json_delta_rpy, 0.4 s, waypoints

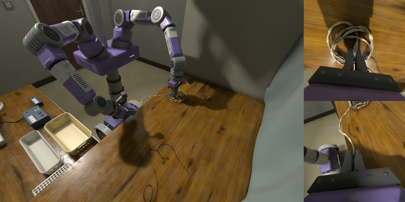R 468 -253 42, 13 73 -67, 98 -17 0, 11. L 560 40 14, 0 0 -100, 0 -100 0, 10. Camera 867 -600 579, -45 59 -66, 80 61 0

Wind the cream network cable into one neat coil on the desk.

{"right": {"grip": 0.00}, "left": {"position": {"x": -8.5, "y": 1.6, "z": -0.7}, "rotation": {"roll": 0.0, "pitch": -0.1, "yaw": -13.0}, "grip": 0.00}}
